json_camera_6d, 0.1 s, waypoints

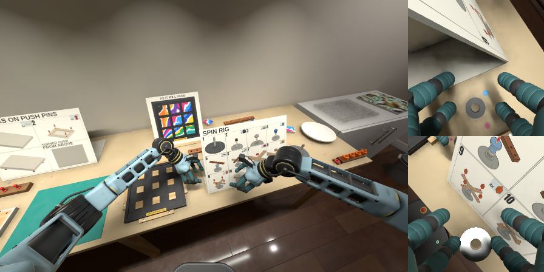R 141 179 557, -44 48 76, 45 -61 65, 53, tips 19 -35 131, 19 34 131, -19 24 134, -19 -25 135. L -31 183 634, 58 65 49, -15 68 -72, 44, tips 19 30 131, 19 -30 131, -19 -30 131, -19 30 131. Base. Head 0 43. Camera 628, 0 -73 -68
{"right": {"position": [0.141, 0.179, 0.557], "rotation": [-0.779, -0.625, -0.051, 0.449, -0.613, 0.650], "gripper": 0.053, "thumb": [0.019, -0.035, 0.131], "index": [0.019, 0.034, 0.131], "middle": [-0.019, 0.024, 0.134], "ring": [-0.019, -0.025, 0.135]}, "left": {"position": [-0.031, 0.183, 0.634], "rotation": [0.800, -0.345, -0.490, -0.151, 0.675, -0.722], "gripper": 0.044, "thumb": [0.019, 0.030, 0.131], "index": [0.019, -0.030, 0.131], "middle": [-0.019, -0.030, 0.131], "ring": [-0.019, 0.030, 0.131]}, "base": [0.000, 0.000, 0.000], "head": [0.001, 0.750]}

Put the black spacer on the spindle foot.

{"right": {"position": [0.141, 0.179, 0.557], "rotation": [-0.784, -0.618, -0.053, 0.443, -0.617, 0.650], "gripper": 0.053, "thumb": [0.019, -0.035, 0.131], "index": [0.019, 0.034, 0.131], "middle": [-0.019, 0.014, 0.132], "ring": [-0.019, -0.015, 0.133]}, "left": {"position": [-0.031, 0.206, 0.656], "rotation": [0.801, -0.345, -0.490, -0.150, 0.676, -0.721], "gripper": 0.044, "thumb": [0.019, 0.030, 0.130], "index": [0.019, -0.030, 0.131], "middle": [-0.019, -0.030, 0.131], "ring": [-0.019, 0.030, 0.131]}, "base": [0.000, 0.000, -0.001], "head": [-0.010, 0.752]}
